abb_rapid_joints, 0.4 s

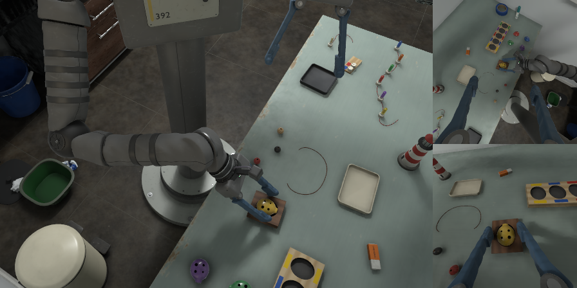R joints 42 19 -63 103 -162 70 -7, 530 111 44, 39 59 -71, 83 -55 0, 58. L joints 86 58 -44 141 -125 125 13, 383 189 376, 43 -25 -87, -44 -90 4, 124. Camera 814 -111 870, -51 15 -85, 25 97 1
T_ROB_R: MoveAbsJ [41.8,18.5,-63.4,103.1,-162.4,70.5,-6.7], vmax, fine, tool0;
T_ROB_R: g_MoveTo 57.6;
T_ROB_L: MoveAbsJ [86.1,57.7,-43.7,140.7,-125.3,125.1,12.8], vmax, fine, tool0;
T_ROB_L: g_MoveTo 124.0;

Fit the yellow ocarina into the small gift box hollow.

T_ROB_R: MoveAbsJ [45.5,23.5,-62.1,113.4,-161.3,78.3,-4.8], vmax, fine, tool0;
